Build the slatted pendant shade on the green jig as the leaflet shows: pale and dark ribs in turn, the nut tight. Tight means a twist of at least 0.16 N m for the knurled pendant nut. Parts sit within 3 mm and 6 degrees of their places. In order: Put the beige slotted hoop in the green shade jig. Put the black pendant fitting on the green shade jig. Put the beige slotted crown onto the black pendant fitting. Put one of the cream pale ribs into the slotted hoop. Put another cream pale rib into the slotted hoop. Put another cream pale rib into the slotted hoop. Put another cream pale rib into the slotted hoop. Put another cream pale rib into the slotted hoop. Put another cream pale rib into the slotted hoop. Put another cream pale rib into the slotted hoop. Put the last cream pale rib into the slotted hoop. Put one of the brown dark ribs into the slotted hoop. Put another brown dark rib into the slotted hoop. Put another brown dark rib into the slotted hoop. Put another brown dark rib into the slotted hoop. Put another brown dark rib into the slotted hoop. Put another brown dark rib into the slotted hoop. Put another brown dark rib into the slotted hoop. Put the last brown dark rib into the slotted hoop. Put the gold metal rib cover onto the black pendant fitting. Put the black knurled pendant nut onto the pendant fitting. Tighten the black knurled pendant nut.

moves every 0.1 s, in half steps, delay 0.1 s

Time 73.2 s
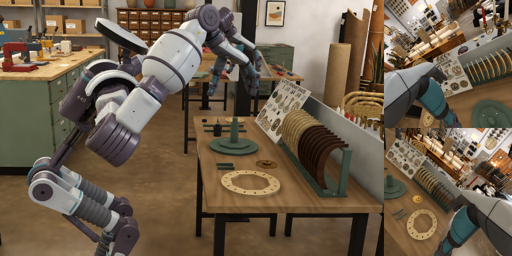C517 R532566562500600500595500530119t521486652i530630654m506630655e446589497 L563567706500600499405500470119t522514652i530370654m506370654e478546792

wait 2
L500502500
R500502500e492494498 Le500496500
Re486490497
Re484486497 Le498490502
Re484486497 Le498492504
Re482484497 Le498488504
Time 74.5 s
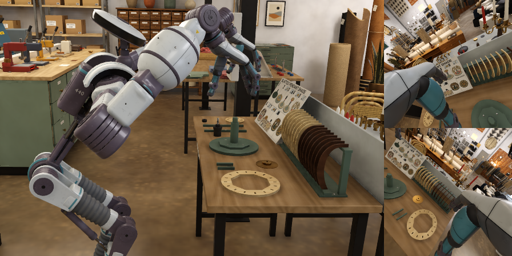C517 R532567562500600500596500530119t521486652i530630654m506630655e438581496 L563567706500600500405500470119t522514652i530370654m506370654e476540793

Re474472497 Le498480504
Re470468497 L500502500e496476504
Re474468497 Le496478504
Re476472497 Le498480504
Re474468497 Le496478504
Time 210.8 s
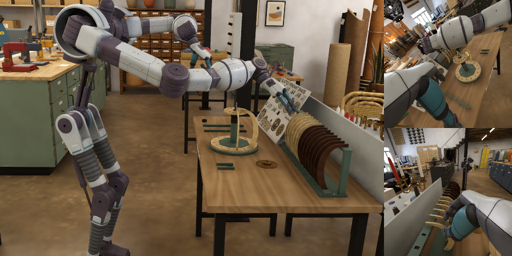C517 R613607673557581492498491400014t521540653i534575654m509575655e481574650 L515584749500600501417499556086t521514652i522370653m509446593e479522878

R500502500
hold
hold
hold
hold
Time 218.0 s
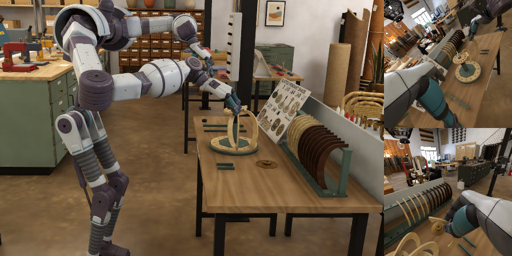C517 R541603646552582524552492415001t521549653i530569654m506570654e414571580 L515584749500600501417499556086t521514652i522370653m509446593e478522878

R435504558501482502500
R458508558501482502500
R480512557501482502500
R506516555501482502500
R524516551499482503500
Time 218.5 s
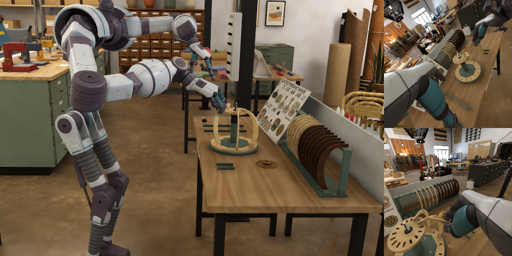C517 R531605660547582531564493423001t521549653i530569654m506570654e410572579 L515584749500600501417499556086t521514652i522370653m509446593e478522878

R529514539501486502500e531508516
R523510527501492502500
R513506512500496500500
hold
hold
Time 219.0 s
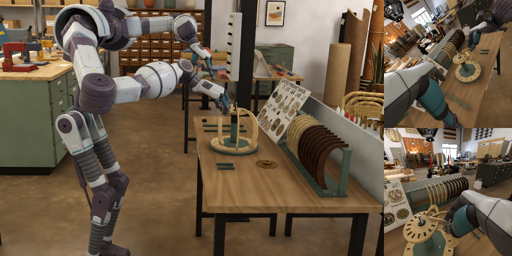C517 R536608668543583535570493429001t521549653i530569654m506570654e417575582 L515584749500600501417499556086t521514652i522370653m509446593e478522878

hold
hold
hold
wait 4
R499502503
R497506504502502499500
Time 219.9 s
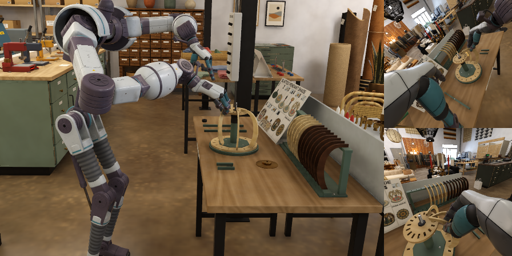C517 R536608668543583535570493429001t521549653i530569654m506570654e417575582 L515584749500600501417499556086t521514652i522370653m509446593e478522878

R494510505
R493512504502502499500
R495508503502502499500
R498504501
R500502500
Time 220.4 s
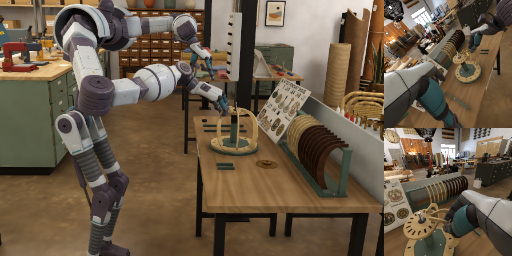C517 R535610669544582536569494428001t521549653i530569654m506570654e416577583 L515584749500600501417499556086t521514652i522370653m509446593e478522878

hold
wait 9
R500502500
R500504500
R500504500
R500504500
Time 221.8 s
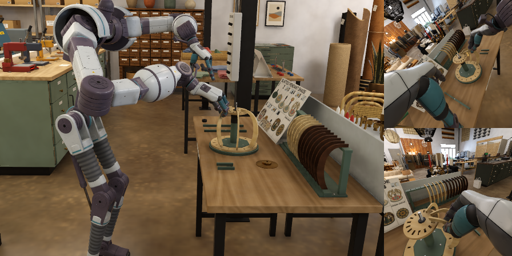C517 R535611669544582536569494428001t521549653i530569654m506570654e416577583 L515584749500600501417499556086t521514652i522370653m509446593e478522878

R500504500
R500504500
R500504500
hold
hold
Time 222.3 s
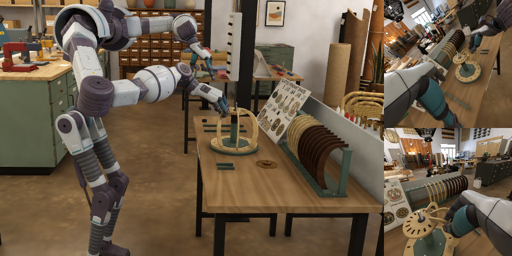C517 R535612669544582536569494428001t521549653i530569654m506570654e415578583 L515584749500600501417499556086t521514652i522370653m509446593e478522878

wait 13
R500502500
R500506500
R500508500
R500506500
R500504500
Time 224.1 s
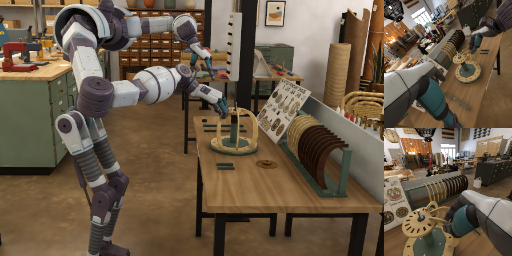C517 R535613669544582536569494428001t521549653i530569654m506570654e415578583 L515584749500600501417499556086t521514652i522370653m509446593e478522878

R500504500
hold
R500500500
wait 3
R500502500
hold
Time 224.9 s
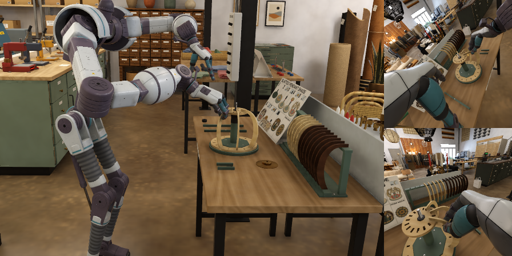C517 R535614669544582536569494428001t521549653i530569654m506570654e415579583 L515584749500600501417499556086t521514652i522370653m509446593e478522878

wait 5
Rt500501500i500498500m500499500
R502500499t499500500i500499500m500499500
Rt500499500i500501500m500501500
hold
Ri500501500m500502500
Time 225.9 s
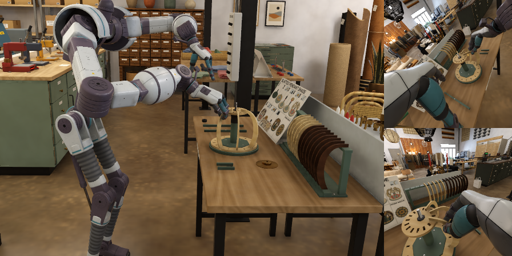C517 R535614669544582536569494428004t521547653i530570655m506571655e415579583 L515584749500600501417499556086t521514652i522370653m509446593e478522878

Rt500499500i500502500
Rt500496500i499504500m500504500
Rm500503500
Rt500496500i501502500m501502500
R499496498t500497500i503500500m502500500
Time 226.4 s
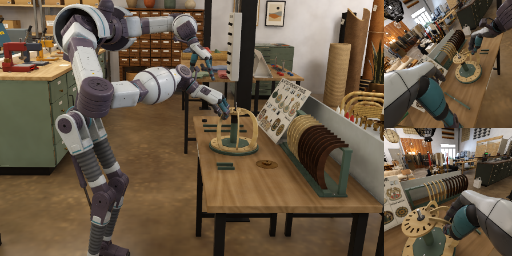C517 R535614669544582536569494428011t521544653i529575655m506575655e415579583 L515584749500600501417499556086t521514652i522370653m509446593e478522878

R493486495i503500500m502500500
R488472490i502500500e491478487
R485454488i502501500e491468482
R483442489e494468483
R489444492e501474488
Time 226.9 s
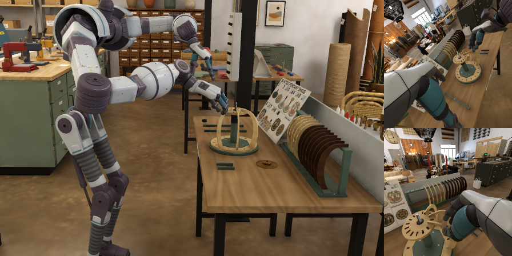C517 R533606667545582536569494428013t521541653i533575655m509575655e414575581 L515584749500600501417499556086t521514652i522370653m509446593e478522878

R497456499
R503476501
hold
hold
hold
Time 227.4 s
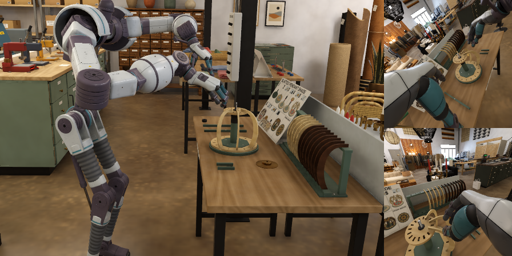C517 R532599666544582536569494428014t521541653i534575655m509575655e414571579 L515584749500600501417499556086t521514652i522370653m509446593e478522878

hold
B500499500
B500497500
B500494500
B500491500
B500487500
B501484500
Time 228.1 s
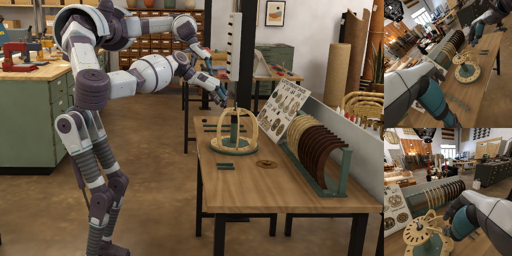C517 R532599664544582536569494428014t521541653i534575655m509575655e414571577 L514584747500600501417499556086t521514652i522370653m509446593e478522876

B501481501
B501478501
B500475500
B500473500
B501470500
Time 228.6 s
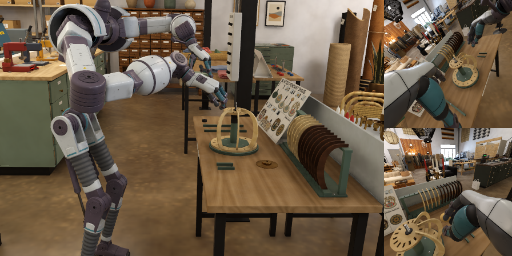C517 R529599653544582536569494428014t521541653i534575655m509575655e411571564 L512584735500600501417499556086t521514652i522370653m509446593e475522863

B501468501
B501466500
B501465500
B501463500
B501462501
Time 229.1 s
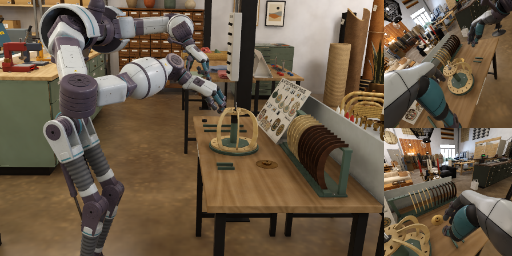C517 R526599635544582536569494428014t521541653i534575655m509575655e408571546 L509584718500600501417499555086t521514652i522370653m509446593e472522845

B500461501
B500460501
B501460500
B501460500
B501460500
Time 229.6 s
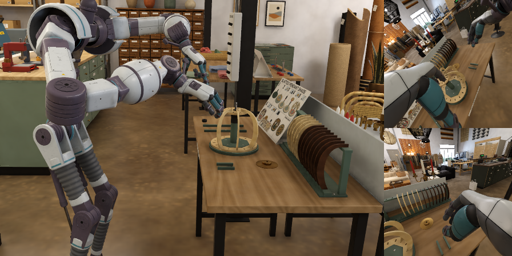C517 R522599617544582536569494428014t521541653i534575655m509575655e405571530 L505584700500600501417499555086t521514652i522370653m509446593e468522829

B501460501
B501460501
B501461501
B501463500
B501464500
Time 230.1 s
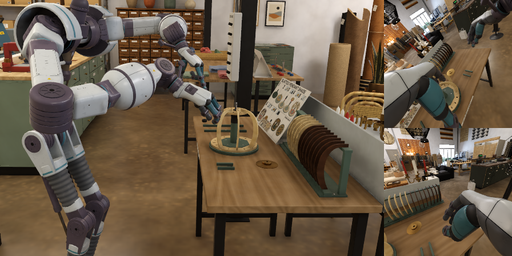C517 R518599595544582536570494428014t521541653i534575655m509575655e400571505 L500584677500600501417499555086t521514652i522370653m509446593e463522805

B501466500
B501468501
B500470500
B500472500
B501475500
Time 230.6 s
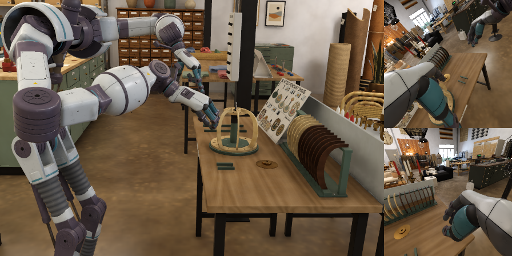C517 R515599579544582536570494428014t521541653i534575655m509575655e398571492 L497584662500600501416499555086t521514652i522370653m509446593e460522791

B501477501
B500480501
B500483500
B500487500
B501490500
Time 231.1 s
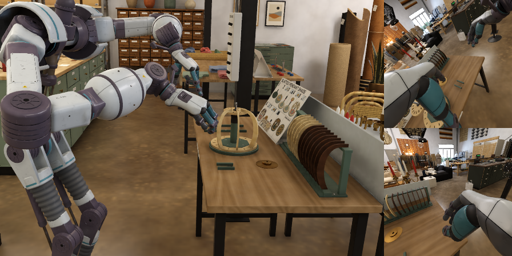C517 R513599567544582536570494429014t521541653i534575655m509575655e396571479 L495584650500600501416499555086t521514652i522370653m509446593e458522779

B500493500
B500496500
hold
hold
hold
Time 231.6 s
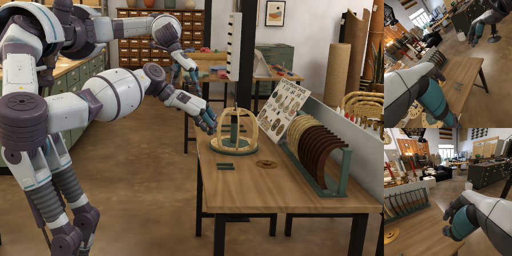C517 R513599565544582536570494429014t521541653i534575655m509575655e395571477 L495584647500600501416499555086t521514652i522370653m509446593e457522777

hold
hold
hold
hold
Li501500500m499500501
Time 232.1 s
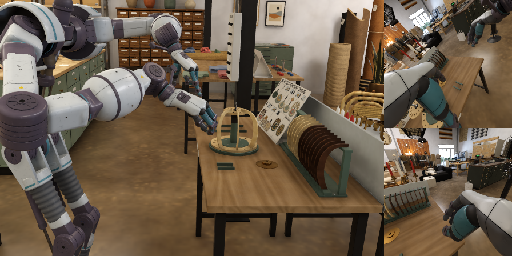C517 R513599565544582536570494429014t521541653i534575655m509575655e395571477 L495584648500600501416499555086t521514652i522370653m509446593e457522777

Li504500500m499498516
Li508499501m498484541
Li508499501m499447556
Li508500501m501436541
Lm502445517
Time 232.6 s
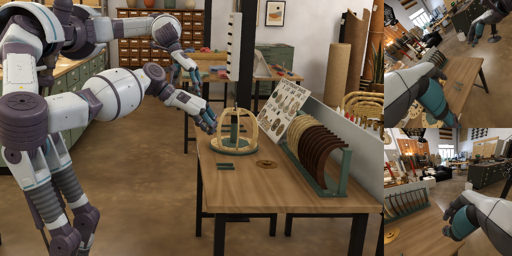C517 R513599565544582536570494429014t521541653i534575655m509575655e395571477 L495584648500600501416499555109t521514652i531370654m507399653e457522777

Li502500500m502471502
hold
Li500502500m501499499
L510502502498496501500t500496501i500506501m500506500
L524504504496488502500t500493502i500508501m500509500
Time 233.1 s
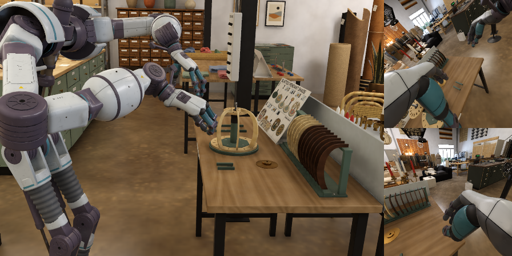C517 R513599565544582536570494429014t521541653i534575655m509575655e395571477 L495584648500600501416499554119t521513652i534374654m509373654e457522777

L548510507495474503500t500490501i500509500m500510500
L577516511490460503500t500490500i500510500m500510500
L597520514486448503500t500489500i500510500m500511500e517512485
L605522517485444501500t500490500i500510500m500511500e521512480
L606522516484442499500t500490500i500510500m500511500e526514476
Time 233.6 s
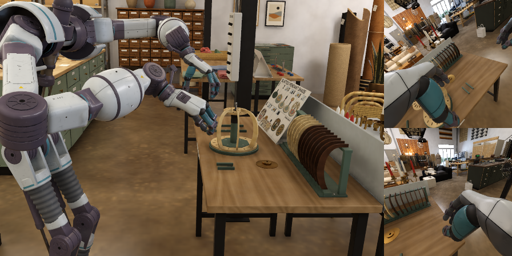C517 R513599565544582536570494429014t521541653i534575655m509575655e395571477 L512587650498600491403500525089t522498653i533388655m509389654e460525775

L605524517485442496500t500489500i500511500m500510500e529520472
L606520516486442494500t500489500i500511500m500511500e531518469
L606522514485442492500t500490500i500511500m500511500e537520462
L604524515487442491500t500490500i500510500m500511500e539522458
L604524515488442490500t500491500i500511500m500511500e542524450
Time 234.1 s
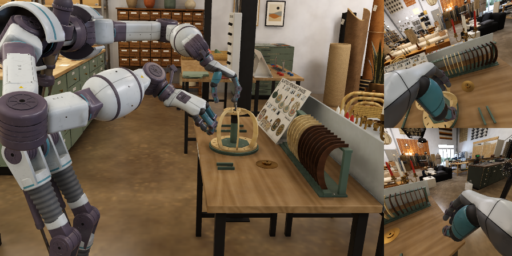C517 R512599565544582536570494429014t521541653i534575655m509575655e396571477 L543594654510597477405502467052t522481653i533407655m509408654e470530765

L605520513489442487500t500490500i500511500m500511500e544522445
L605522513488440486500t500490500i500511500m500511500e547524437
L602524512490440485500t500490500m500505500e547528429
L604522511492442484500t500489500i500506500m500505500e548528422
L603524509494442483500t500498499i500503499m500502499e550528412
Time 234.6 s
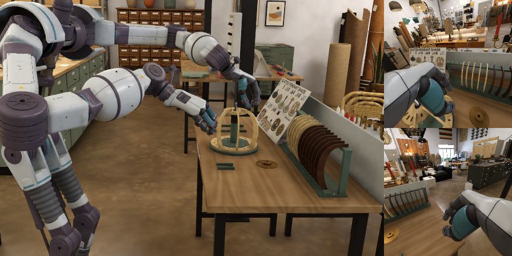C517 R513599565544582536570494428014t521541653i534575655m509575655e395571477 L569598657530593477432504427026t522467654i533421655m509421655e479535752

L603526509496442484500t501489497i499508498m500509498e550530403
L605522508498442483500t500498500i500502500m500502500e548530391
L606520507499440480500t499498501e547530378
L601522505500442482500t499503501m500498501e542530369
L594522505501448484500t501490497i499505498m500504498e534528362
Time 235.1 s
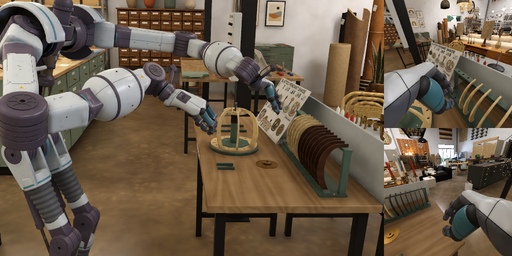C517 R513599565544582536570494428014t521541653i534575655m509575655e396571477 L600605661551586497483507402015t521461653i533426654m509425654e493544719

L579516505504456485500t500499500i500499500m500499500e523522372
L557508503503468487500
L532508502503480492500
hold
L503498501
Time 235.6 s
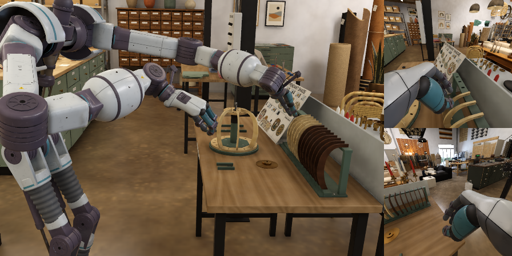C517 R513599565544582536570494429014t521541653i534575655m509575655e396571477 L613607662556582512509508401014t521459653i533425654m509424654e497548697

hold
hold
hold
L504506498
L506512499501500497500
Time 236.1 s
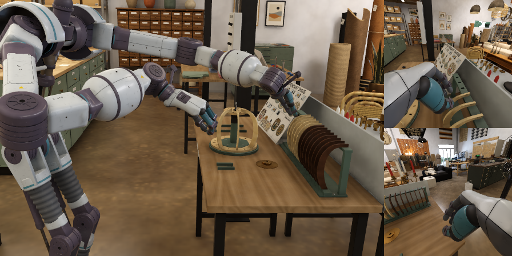C517 R513599565544582536570494429014t521541653i534575655m509575655e395571477 L613608662557582512509508401014t521459653i533425654m509424654e497548697

L510520502
L513524507501500497500
L513522509
L512520510
L509512509
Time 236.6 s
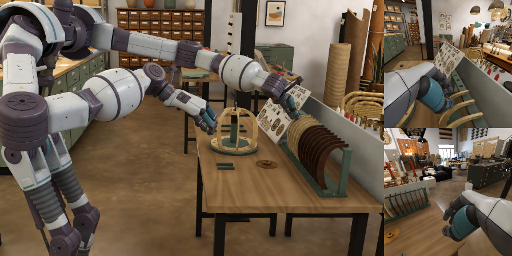C517 R513599565544582536570494429014t521541653i534575655m509575655e395571477 L617613664558581513509509401014t521459653i533425654m509424654e496552693

L505508506
hold
hold
hold
Lt500495500i498503500m498504500
hold
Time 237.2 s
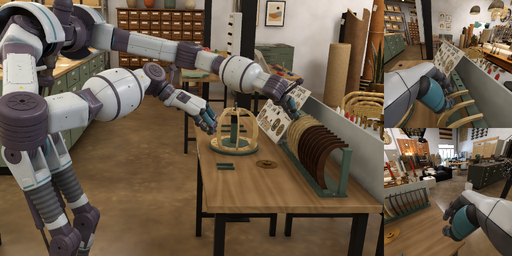C517 R513599565544582536570494429014t521541653i534575655m509575655e395571477 L617614665558580512509509401014t521459653i533425654m509424654e496552693

Lt500494500i498503500m498505500
Lt501494500i498504500m499505499
Lt501495499m499506498
Lt501494499i499505499m499507498
Lt501492498i500505499m499507497
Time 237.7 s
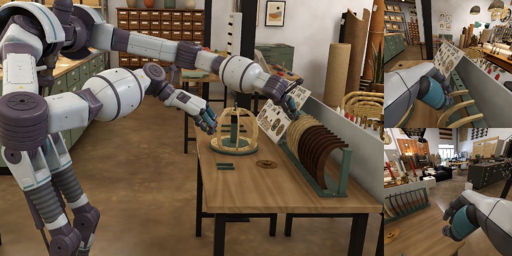C517 R513599565544582536570494429014t521541653i534575655m509575655e395571477 L617614665558580512509509401003t522453654i530430655m506430654e496552693

Lt501491497i500508497m500507496
Lt500490497i500508497m501507496
Lt500489496m502507496
Lt500486496i499508497
hold
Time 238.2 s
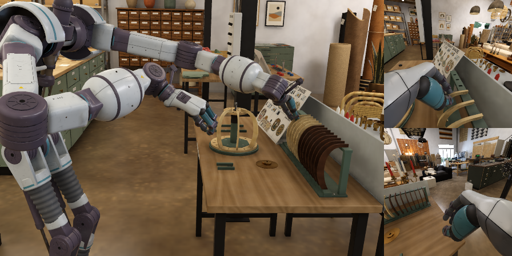C517 R513599565544582536570494429014t521541653i534575655m509575655e395571477 L617614665558580512509509401000t522454654i530433654m506433653e496552693

hold
L501498502
L501496502
L500490500
L498484501
L498480501
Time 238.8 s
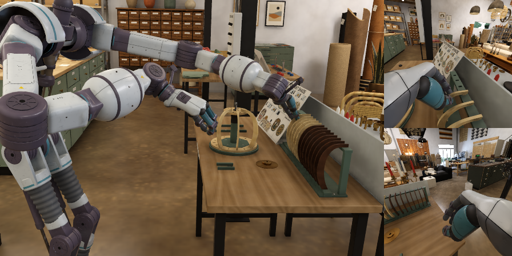C517 R513599565544582536570494429014t521541653i534575655m509575655e395571477 L617612665558580512509509401000t521453654i529433654m507433653e496551694

L500482500
L501488497
L499494498
L500498500
hold
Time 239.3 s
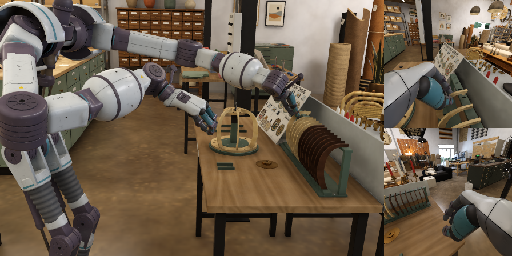C517 R513599565544582536570494429014t521541653i534575655m509575655e395571477 L617610665558580512509509401000t521453654i529433654m507433653e496550695

L500498500
hold
hold
hold
L483494502500508500500e497488539
L464486504500516500500e494482581
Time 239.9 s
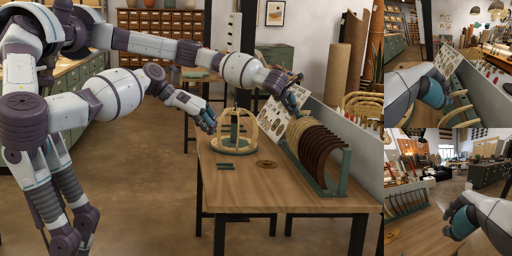C517 R513599565544582536570494429014t521541653i534575655m509575655e395571477 L617609665558580512509509401000t521453654i529433654m507433653e496549697

L445474514499526498500e485476622
L431472519498534501500e474476640
L433460531496540502500e461468649
L444452544496544502500e451464648
L462444562496546502500e439460647
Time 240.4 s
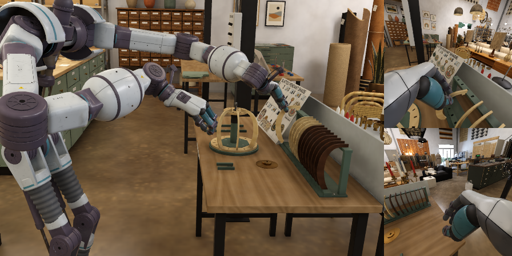C517 R513599565544582536570494429014t521541653i534575655m509575655e395571477 L602601669560580495481509402000t521453654i529433654m507433653e489542732

L478444576497546504500e431462639
L493436589498546501500e425462631
L501432596498548501500e419464621
L504430598496548502500e416468609
L505426600496546502500e415470598
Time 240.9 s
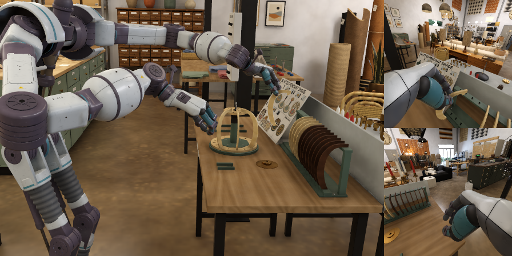C517 R513599565544582536570494429014t521541653i534575655m509575655e395571477 L598588686553581474446508416000t521453654i529433654m507433653e474534758

L500432594497546499500e424474580
L493438584498546501500
L479436566496548500500
L461448546496546500500
L438456524497546499500
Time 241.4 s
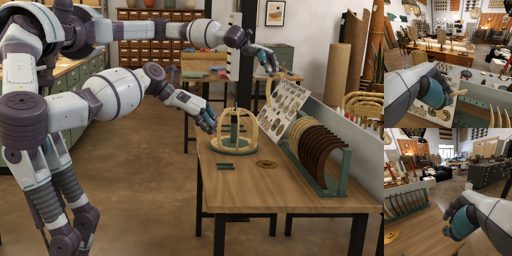C517 R513599565544582536570494429014t521541653i534575655m509575655e395571477 L595569709534581452415506448000t521453654i529433654m507433653e452527781

L420460502497546499500
L419478489498546501500
L428500482499546503500
L449526483499548503500
L471550487496548502500
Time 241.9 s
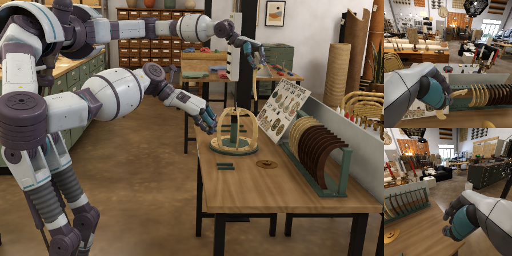C517 R512599565544582536570494429014t521541653i534575655m509575655e395571477 L577564708515581443402505482000t521453654i529433654m507433653e441527788

L489570492496546502500e519518488
L496576493498546501500
L498576492498546501500
L497582490499546503500
L500580491499546503500
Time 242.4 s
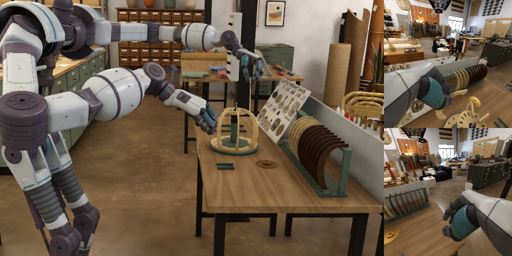C517 R513599565544582536570494429014t521541653i534575655m509575655e395571477 L571581705489581442403505524000t521453654i529433654m507433653e446533785

L500580491499546503500
L499580489500544500500e561538447
L499576489500542500500
L498558492501534502500
L497538495501522502500
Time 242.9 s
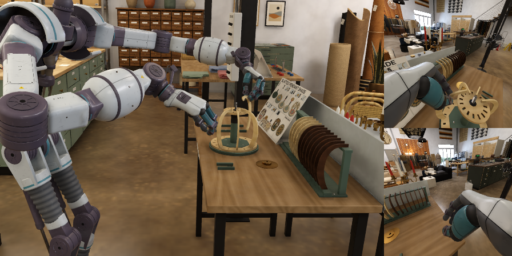C517 R513599565544582536570494429014t521541653i534575655m509575655e396571477 L570604703465580452423504563000t521453654i529433654m507433653e463546770

L498520496502512499500
hold
hold
L499500503501500502500
hold
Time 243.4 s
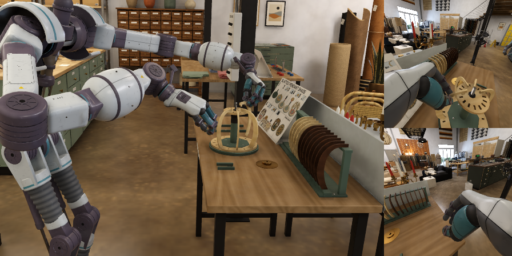C517 R512599565544582536570494429014t521541653i534575655m509575655e395571477 L569607702461581455428504569000t521453654i529433654m507433653e465548767

hold
hold
hold
L502502499
L503504501501502502500
L504508500502502504500
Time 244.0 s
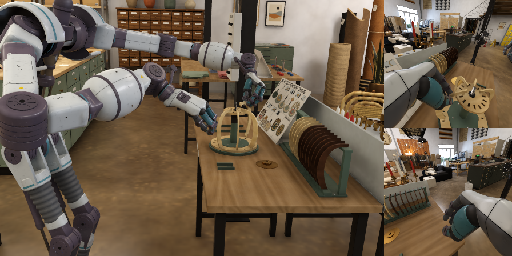C517 R512599565544582536570494429014t521541653i534575655m509575655e395571477 L569608702461581456428503569000t521453654i529433654m507433653e466548766

L506510499500502504500
L504510500500504504500
L503508501
L503504501
hold
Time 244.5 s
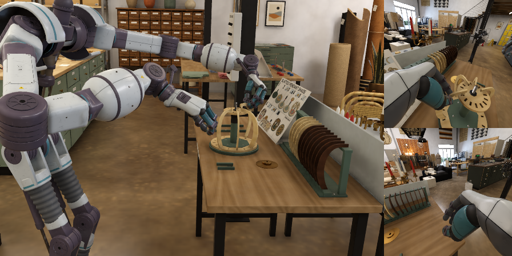C517 R513599565544582536570494429014t521541653i534575655m509575655e396571477 L570610702457579457429500571000t521453654i529433654m507433653e469549763

hold
hold
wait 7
L498502501503500501500
hold
hold
